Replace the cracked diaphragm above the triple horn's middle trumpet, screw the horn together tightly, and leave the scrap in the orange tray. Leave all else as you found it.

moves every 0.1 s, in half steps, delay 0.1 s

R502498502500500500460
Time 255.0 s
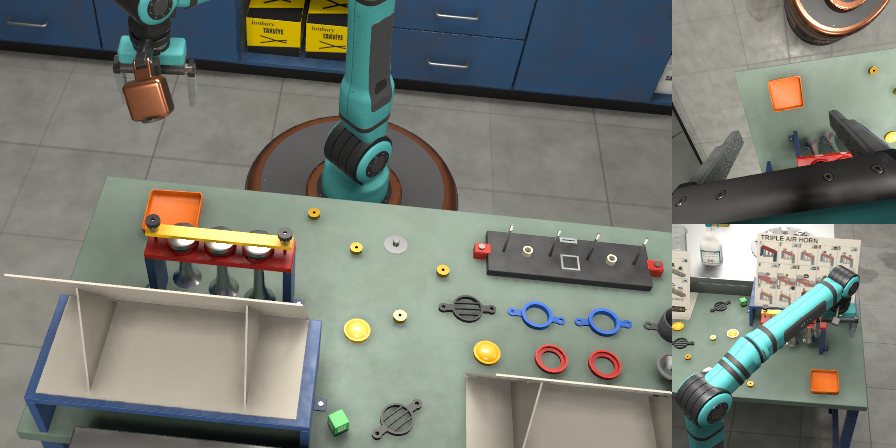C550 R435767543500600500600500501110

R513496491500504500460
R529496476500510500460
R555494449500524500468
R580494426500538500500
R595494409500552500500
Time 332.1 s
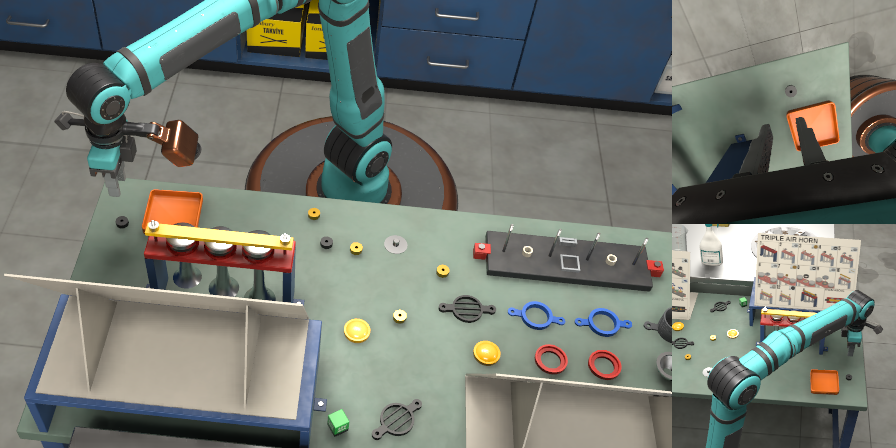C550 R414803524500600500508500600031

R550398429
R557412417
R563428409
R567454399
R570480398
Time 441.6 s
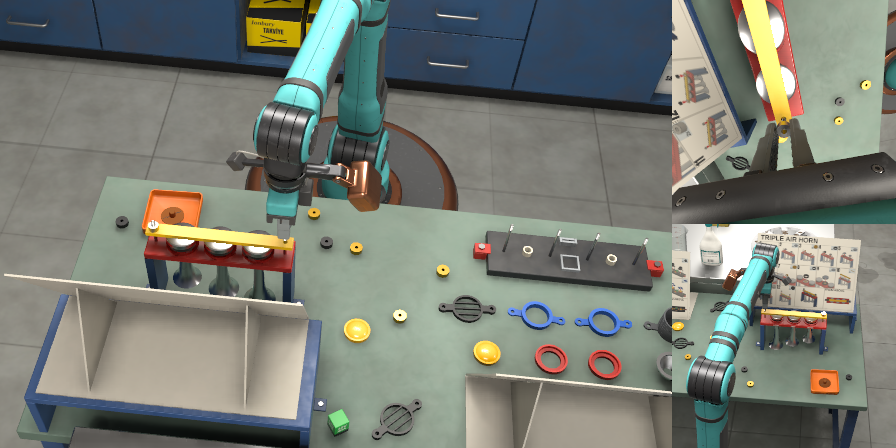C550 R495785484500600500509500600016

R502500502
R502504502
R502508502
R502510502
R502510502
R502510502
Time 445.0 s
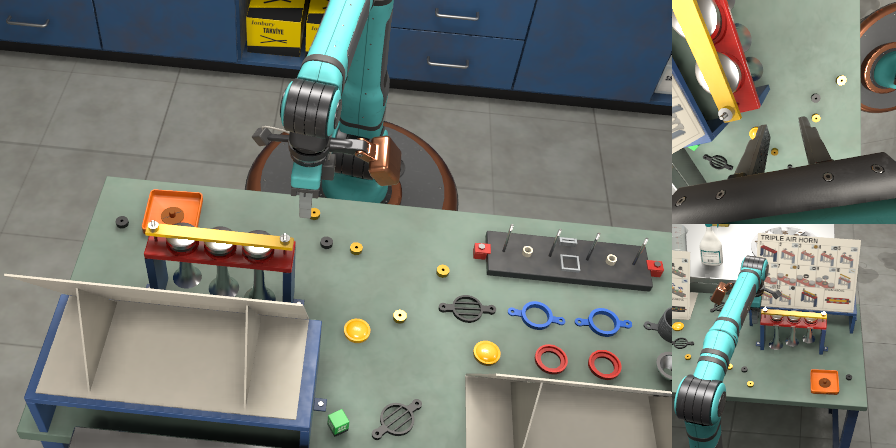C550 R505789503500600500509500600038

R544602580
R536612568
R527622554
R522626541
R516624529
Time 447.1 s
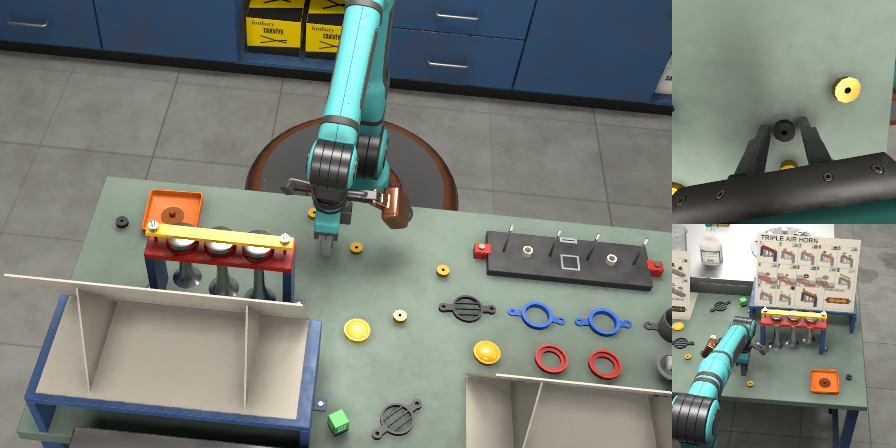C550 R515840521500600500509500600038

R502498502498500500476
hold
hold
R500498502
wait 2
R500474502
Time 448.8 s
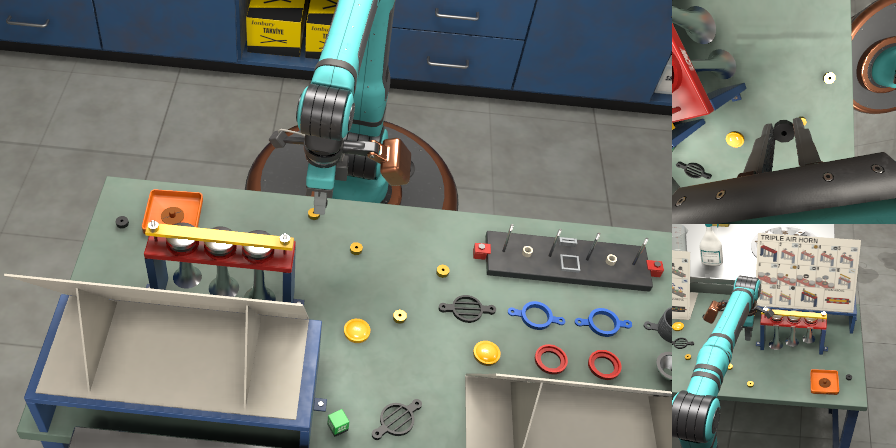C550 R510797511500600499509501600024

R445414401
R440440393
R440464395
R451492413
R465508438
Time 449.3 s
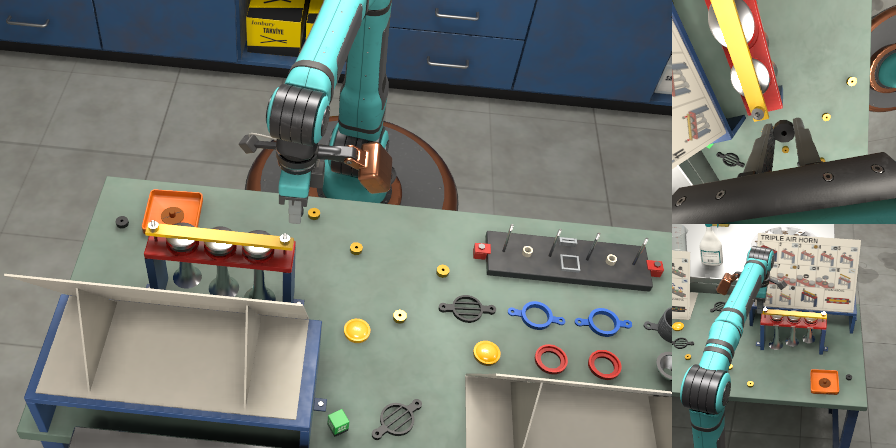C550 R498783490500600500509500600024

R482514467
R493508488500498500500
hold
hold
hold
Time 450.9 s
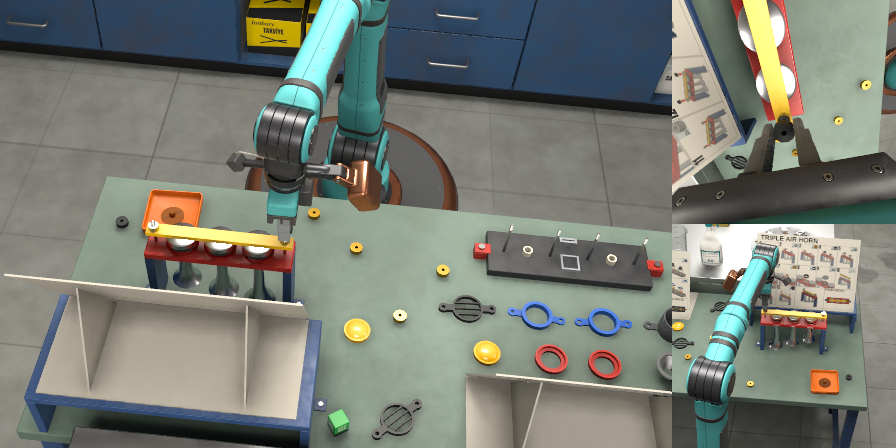C550 R495786484500600500508500600024

R502510502
R502510502
R502510502
hold
R502502502
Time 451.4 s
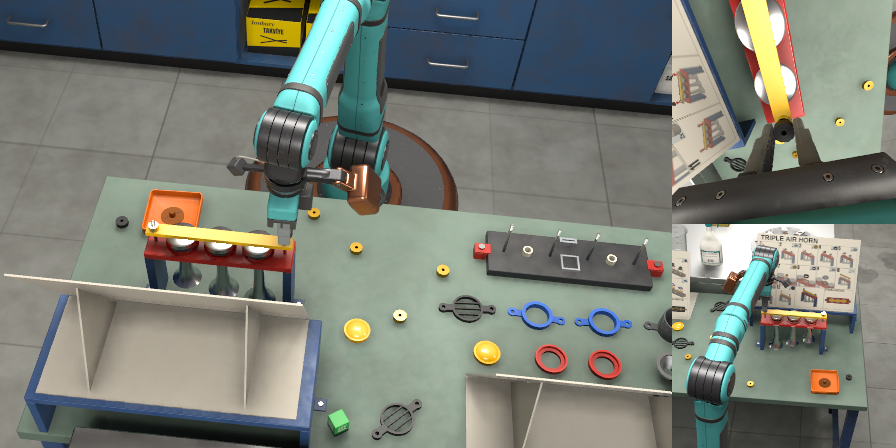C550 R495788484500600500508500600024

R502500502
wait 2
R502500502500546500500
R502500502500594500500
R502500502500632500500
R502500502500642500500
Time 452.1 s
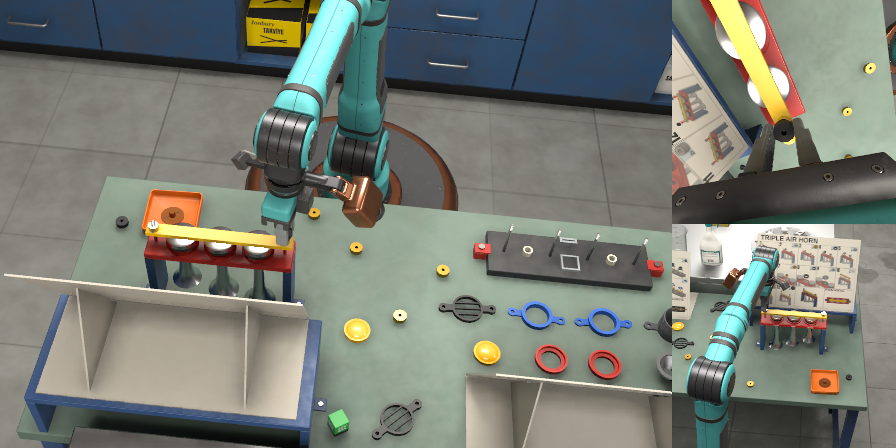C550 R495788484500600500537500593024

R502500502500644500500
R502500502500646502500
R502500502500646502500
R502500502500644500500
R502500502500644500500
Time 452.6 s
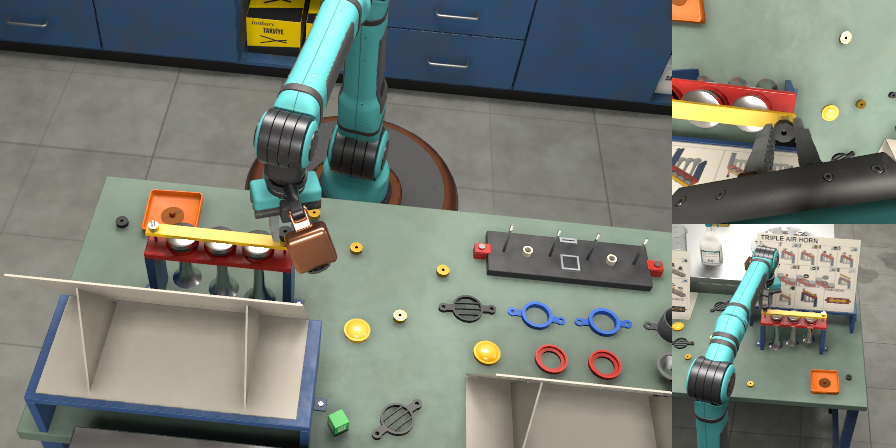C550 R495788484500600500599500516024

R502500502500644500500
R502500502500646500500
R502500502500646500500
R502500502500646500500
R502500502500644500500
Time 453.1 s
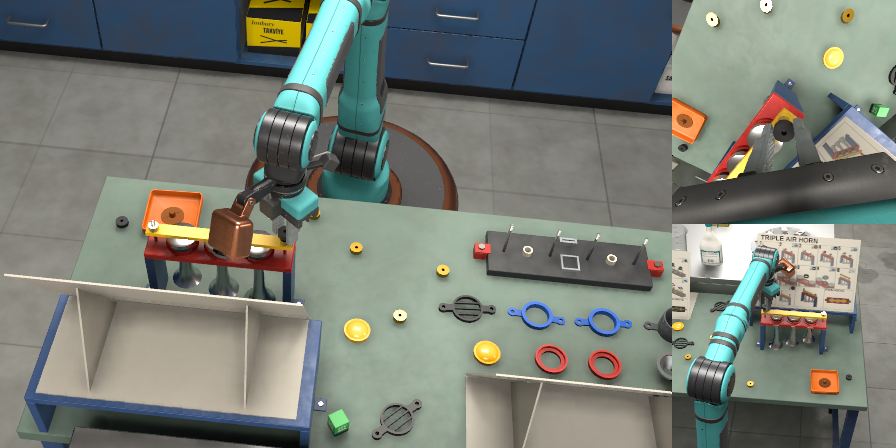C550 R495788484500600500564500423024

R502500502500644500500
R502500502500644500500
R502500502500646500500
R502500502500646500500
R502500502500646500500
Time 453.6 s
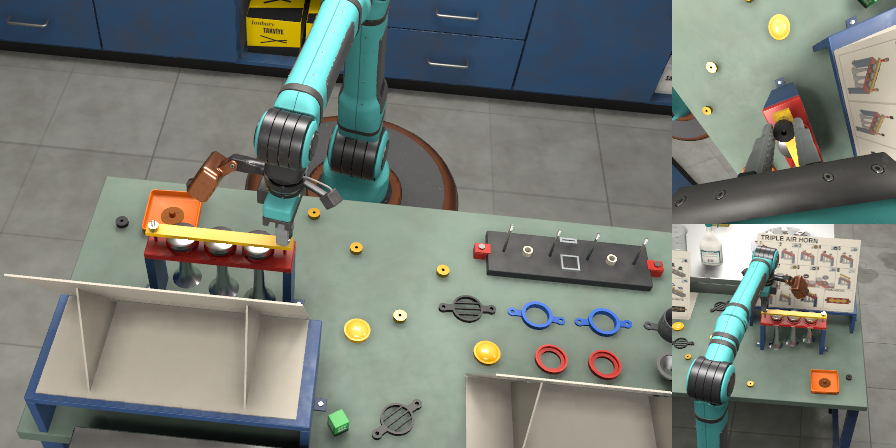C550 R495788484500600500466500406024

R502500502500644500500
R502500502500640500500
R502500502500624500500
R502500502500600500500
R502500502500564500500
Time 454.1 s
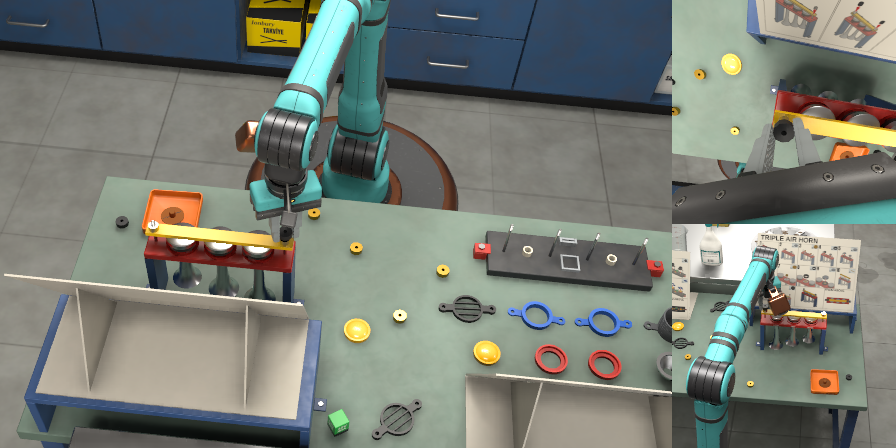C550 R495788484500600500403500476024

R502500502500532500510
R502500502500510500509
hold
hold
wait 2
R502496502500454500500
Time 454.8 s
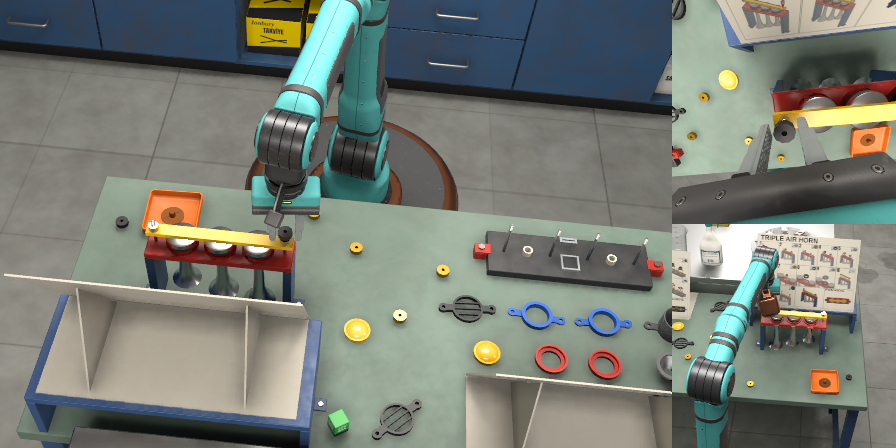C550 R495789484500600500400500496033

R502496502500408500500
R500496502500370500500
R500498502500358500500
R500498502500356500500
R502498502500356500500
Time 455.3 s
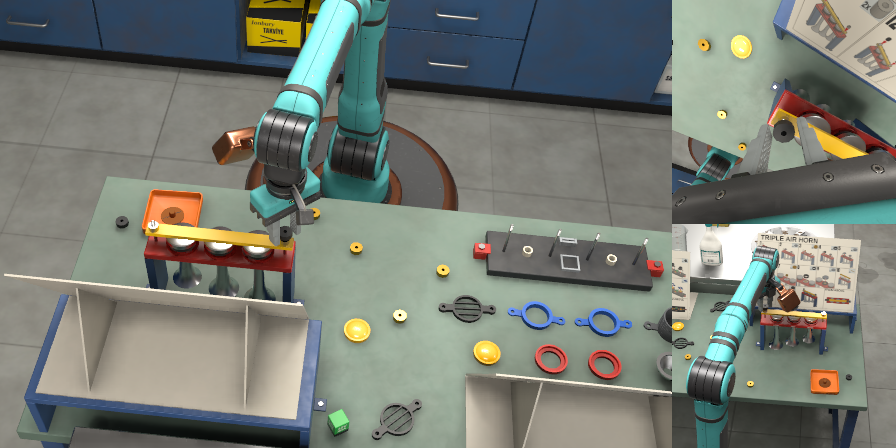C550 R495789484500600500427500432033

R502496502500356500500
R502496502498356500500
R502498502498356500500
R502498504498358500500
R502498504498358500500
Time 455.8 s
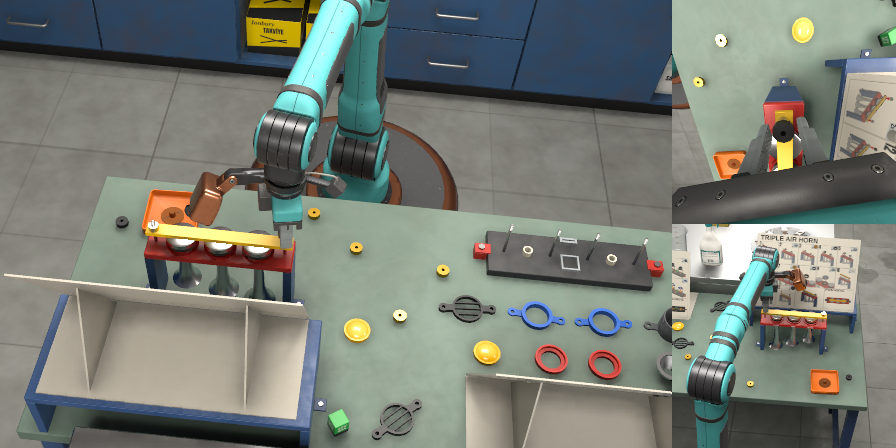C550 R495789484500600501522501402033

R502496502498358500500
R500496502498356500500
R500496502500356500500
R500498502500356500500
R502498502500356500500
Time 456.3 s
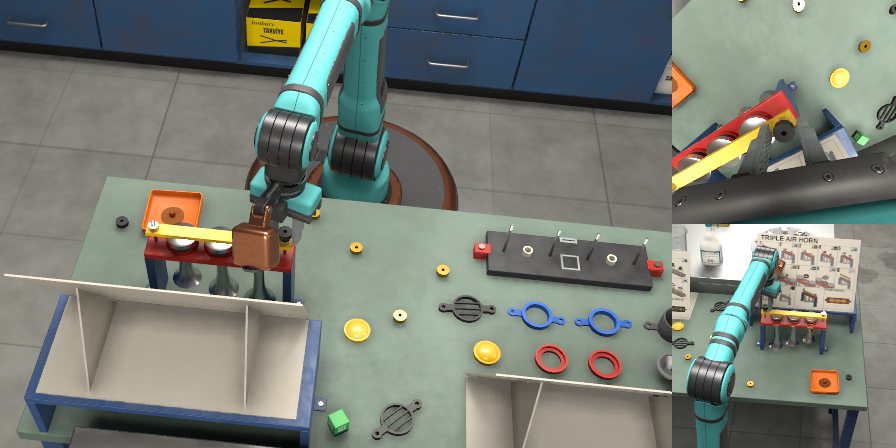C550 R495788484500600500595500469033

R502498502498356500500
R502496502500356498500
R502496502500358498500
R500498500500358500500
R500498502500358500500
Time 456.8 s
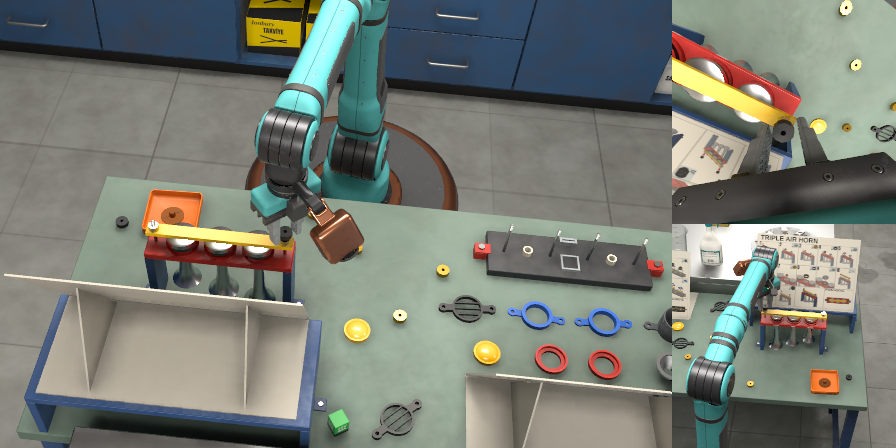C550 R495788484500600500575500566033

R500498502500356500500
R502496502502356500500
R502498502502356500500
R502498502502356500500
R502498502500358500500
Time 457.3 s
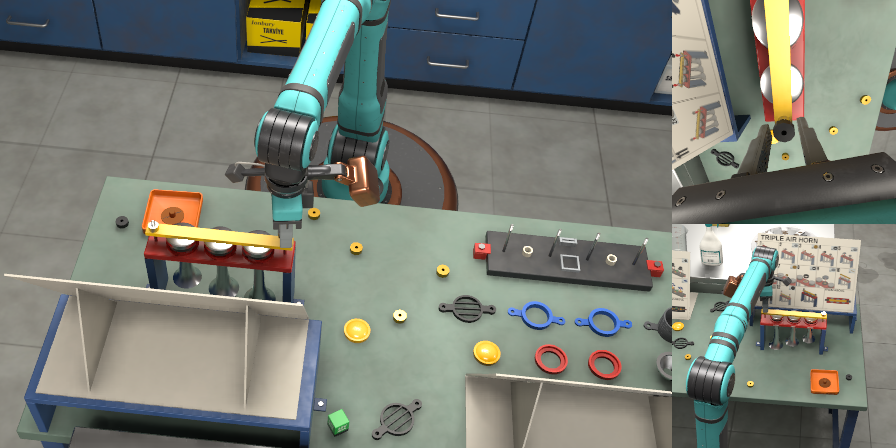C550 R495789484500600500481500598033

R502496502500360500500
R502496502500392500500
R500496502502436500481
R500498502
hold
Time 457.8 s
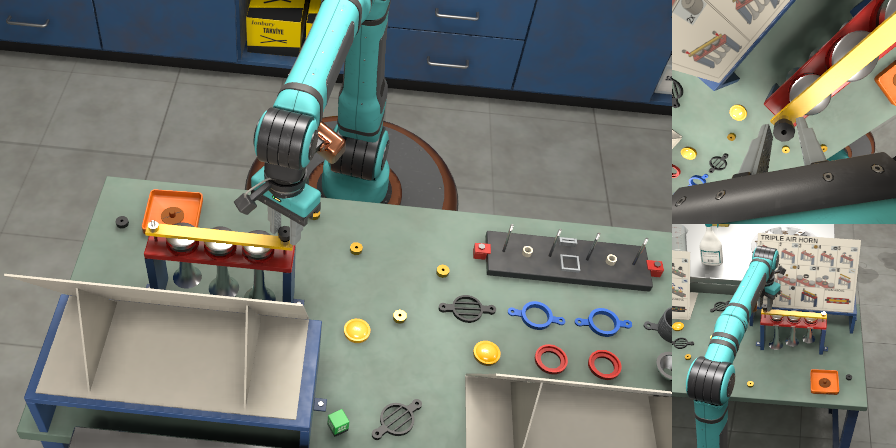C550 R495788484500600500417500556025

hold
hold
hold
R502498502500546500500
R502498502500592500500
R502498502500632500500
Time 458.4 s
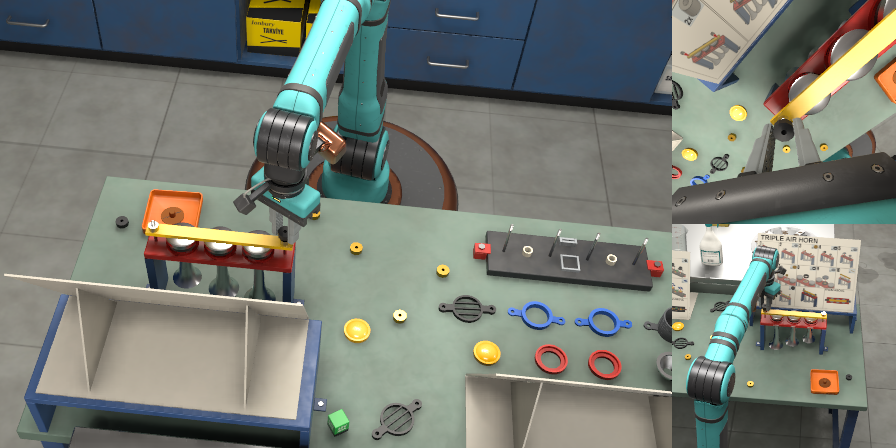C550 R495788484500600500423500564024

R502498502500642500500
R500498502500644500500
R500498502500644500500
R500498502500644502500
R500498502500644502500
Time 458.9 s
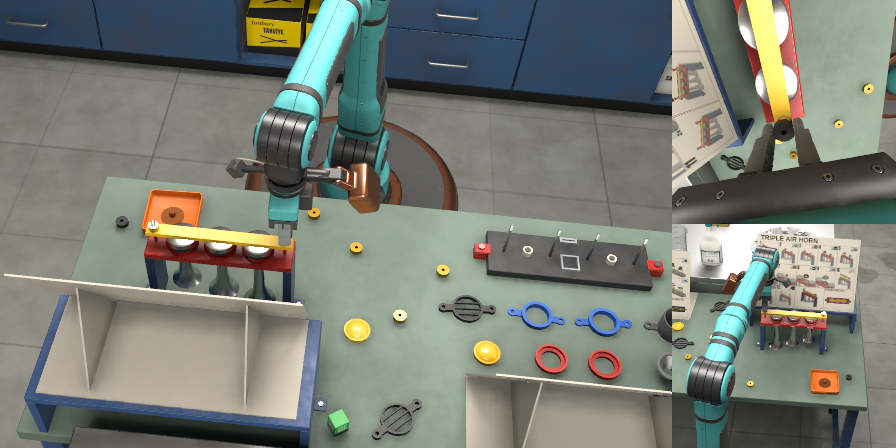C550 R495788484501600500514500599024

R500498502500642502500
R502498502500642500500
R502498502500642500500
R502498502500644500500
R502498502500644500500
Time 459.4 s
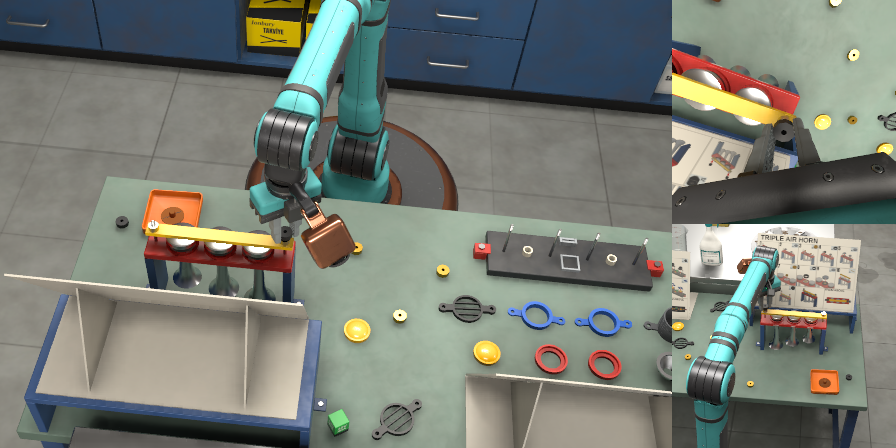C550 R495788484500600500592500539024

R502498502500644500500
R502498504500644502500
R502498504500644502500
R502498504500644502500
R502498502500644500500
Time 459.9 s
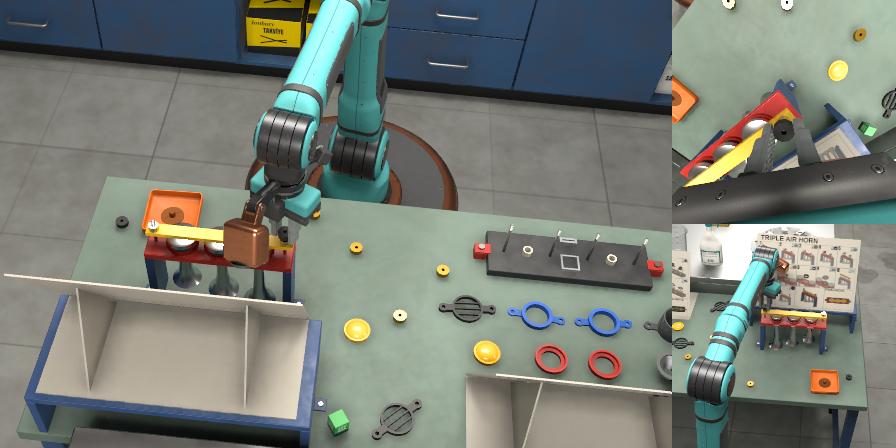C550 R495788484500600500580500440024

R502498502500644500500
R502498502500644500500
R502498502500642500500
R502498502500642500500
R502498502500642500500
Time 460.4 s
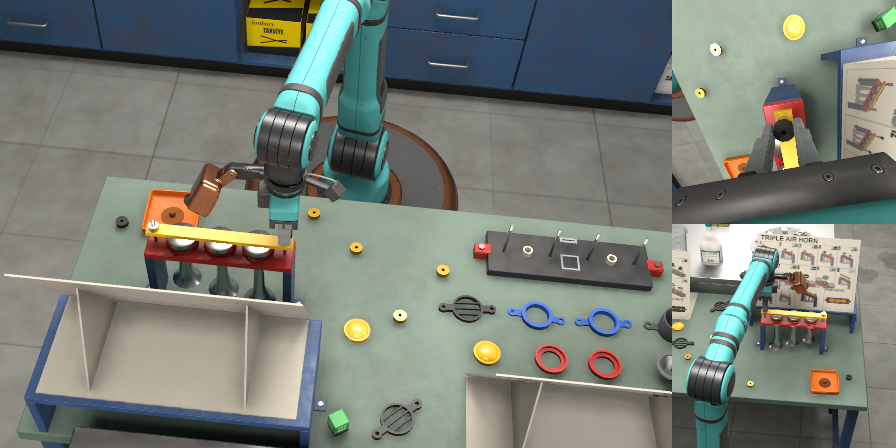C550 R495788484500600500489500401024

R502498502500644500500
R502498502500644500500
R502498502500644500500
R502498502500640500500
R502498502500608500500
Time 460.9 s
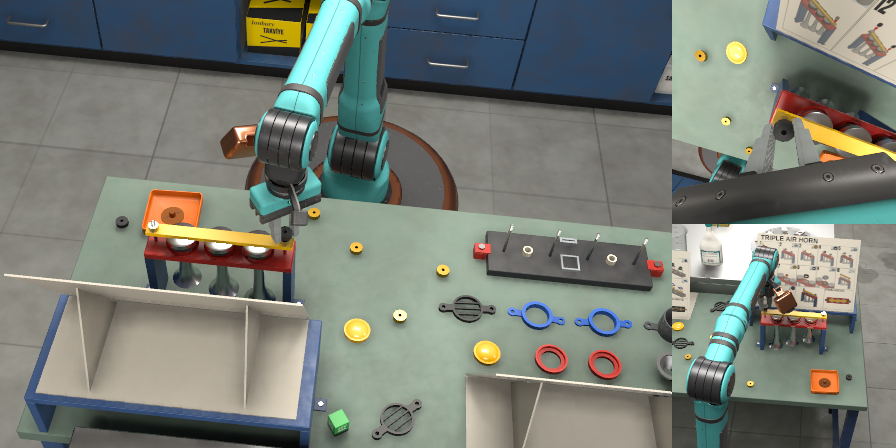C550 R495789484500600500409500459024

R502498502500564500510
R502498502500524500509
hold
hold
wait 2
R502498502500454500500
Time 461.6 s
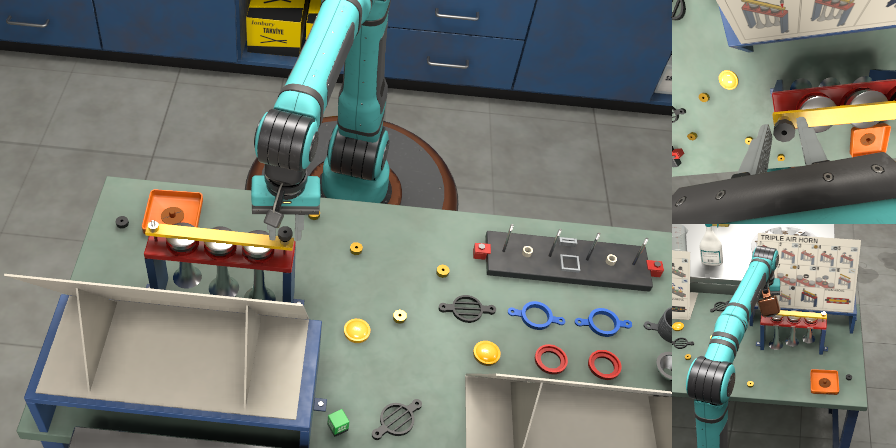C550 R495789484500600500400500496033

R502498502500408500500
R502498502500368500500
R500498502500358500500
R500498502500356500500
R502498502500356500500
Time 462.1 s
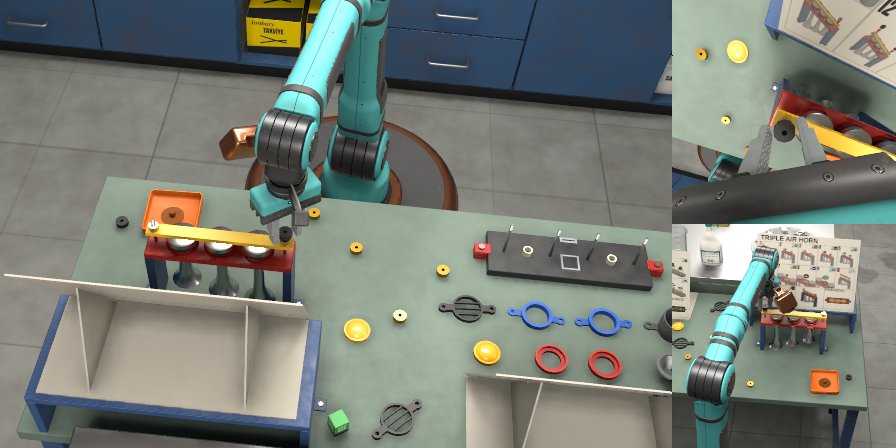C550 R495789484500600500420500440033

R502496502500356500500
R502496502498356500500
R502496502498358500500
R502498502498358500500
R502498502498356500500
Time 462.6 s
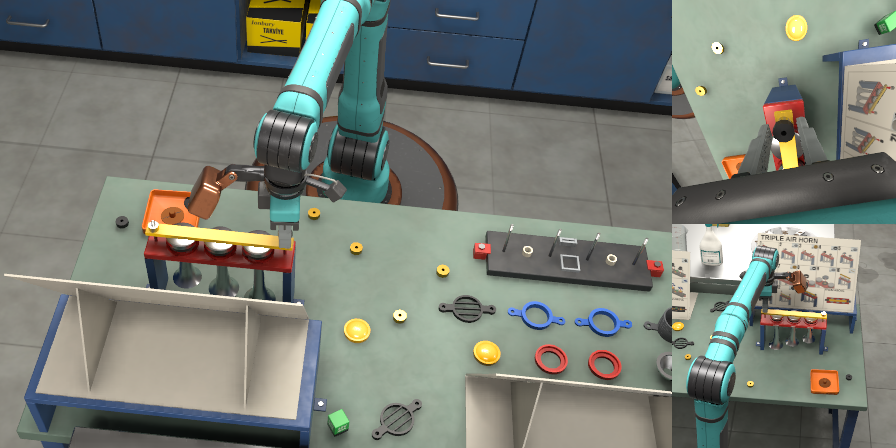C550 R495789484500600501512501401033

R500498502498356500500
R500498502500356500500
R500496502500358500500
R502498502500356500500
R502496502498356500500
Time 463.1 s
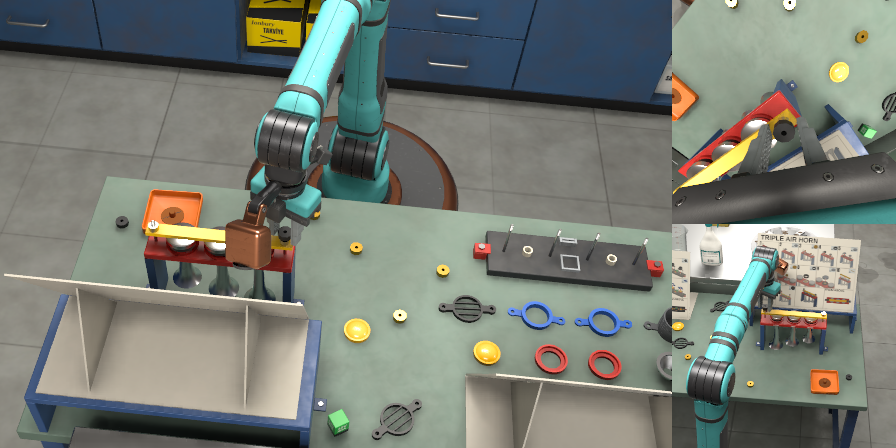C550 R495789484500600501591501459033

R502498502498356498500
R500496502500358498500
R500498502500358500500
R500498502500356500500
R502498502500356500500
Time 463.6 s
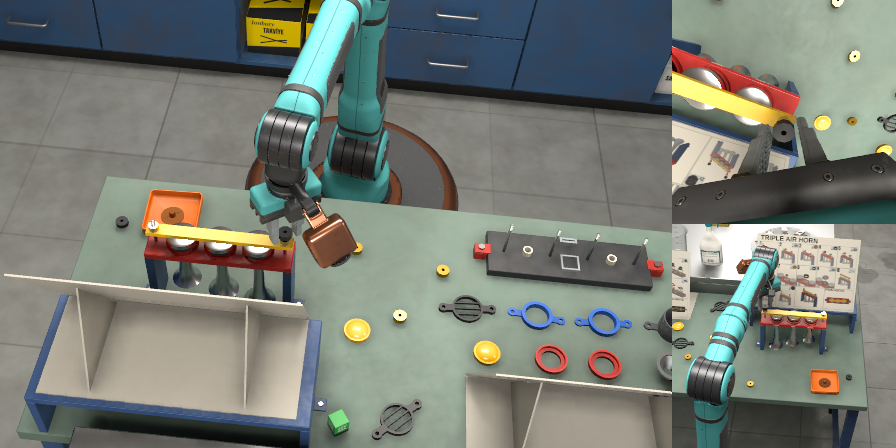C550 R495789484500600500582500558033

R502498502502356500500
R502498502502358500500
R502498502502356500500
R502496502500356498500
R502496502500358500500
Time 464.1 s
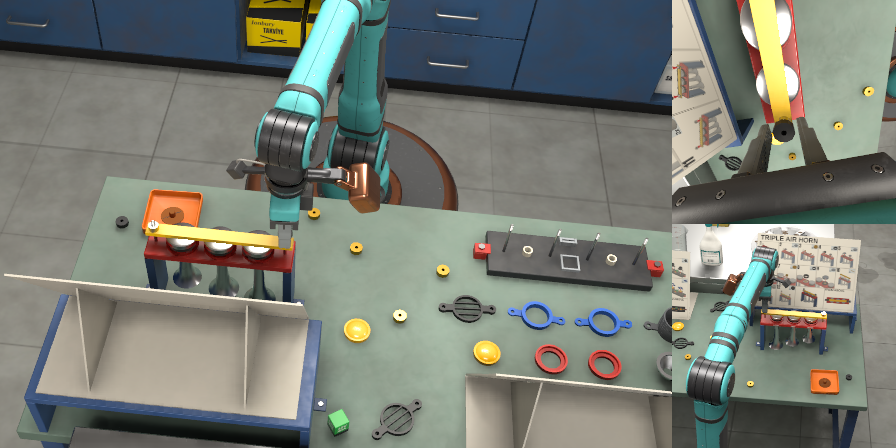C550 R495789484500600500491500600033

R500498502500362500500
R500498502500392500500
R502498502502436500481
hold
hold
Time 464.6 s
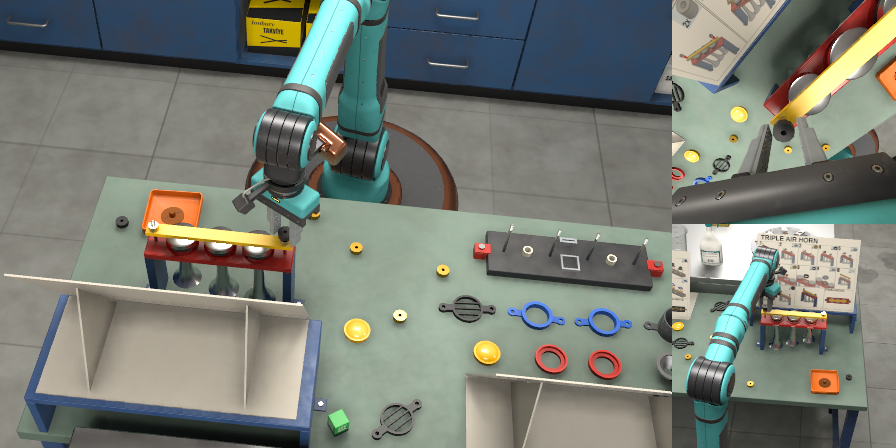C550 R495789484501600500418501557033

hold
hold
hold
R502498502500546502500
R502498502500592502500
R502498502500632502500
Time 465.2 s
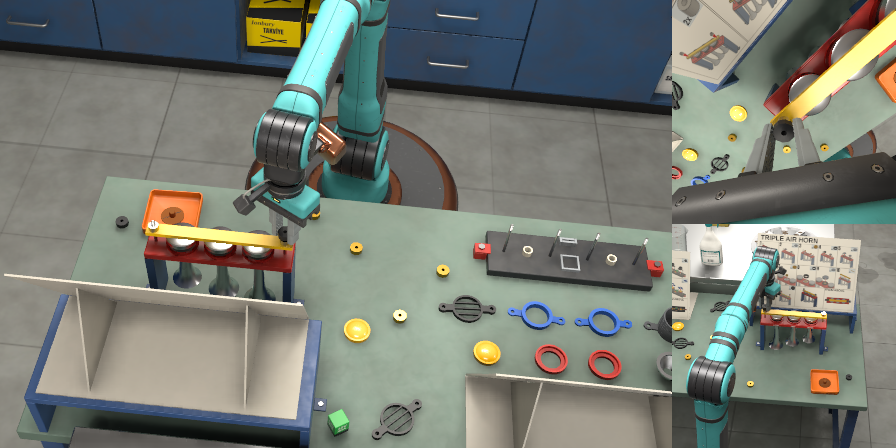C550 R495789484501600500423500564024

R502498502500642500500
R502498502500644500500
R502498502500642500500
R502498502500642500500
R502498502500642500500
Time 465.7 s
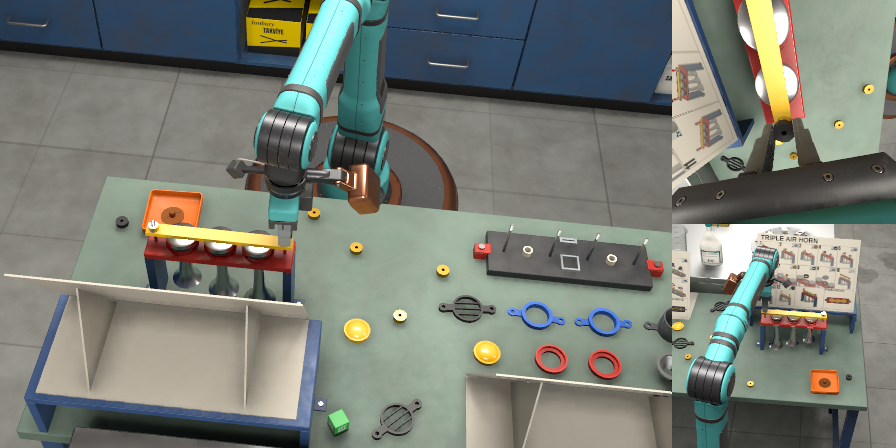C550 R495789484500600500514500599024

R502498502500644500500
R502498502500644500500
R502498502500644500500
R502498502500644500500
R502498502500644500500
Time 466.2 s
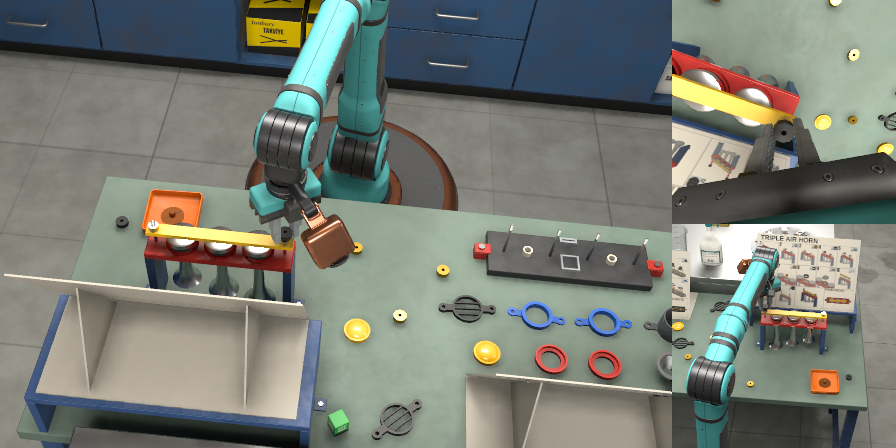C550 R495789484500600500592500538024

R502498502500644500500
R502498502500644500500
R502498502500644500500
R502498502500644500500
R502498502500642500500
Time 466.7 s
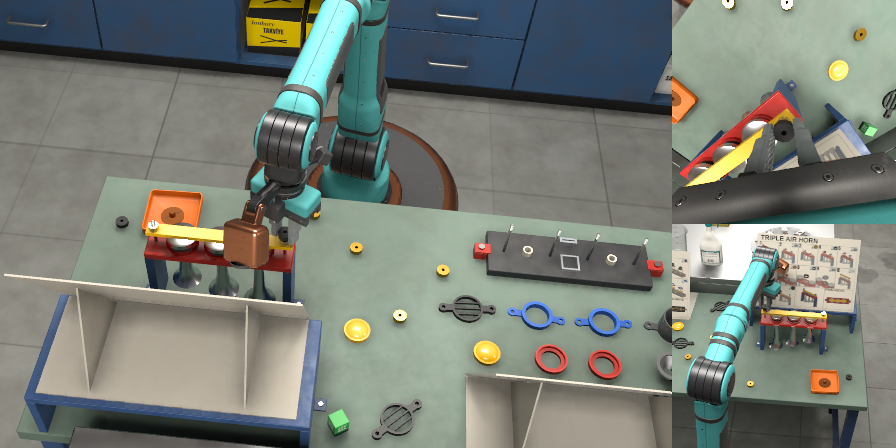C550 R495789484500600500580500440024

R502498502500642500500
R502498502500644500500
R502498502500644500500
R502498502500644500500
R502498502500644500500
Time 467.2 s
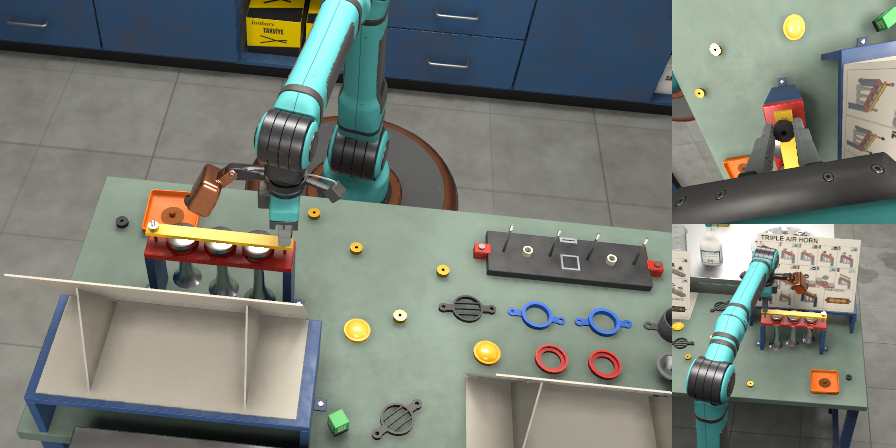C550 R495789484500600500488500401024

R502498502500644500500
R502498502500644500500
R502498502500644500500
R502498502500640500500
R502498502500606500500
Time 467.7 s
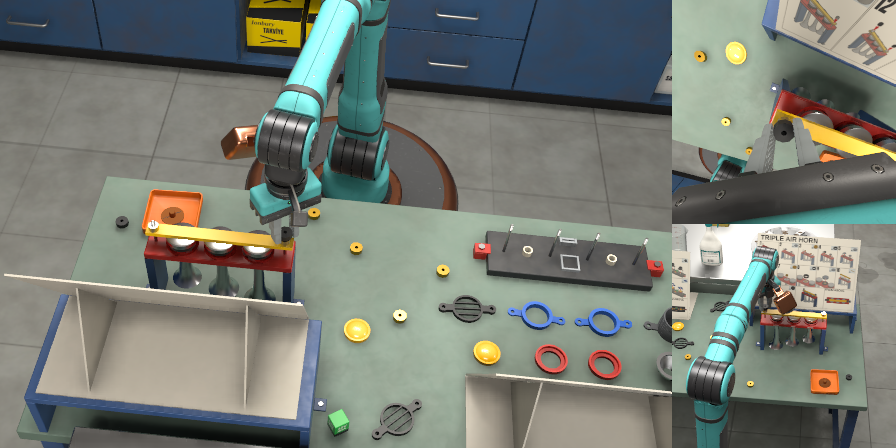C550 R495789484500600500408500460024

R502498502500562500510
R502498502500522500509
hold
hold
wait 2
R502496502500454500500
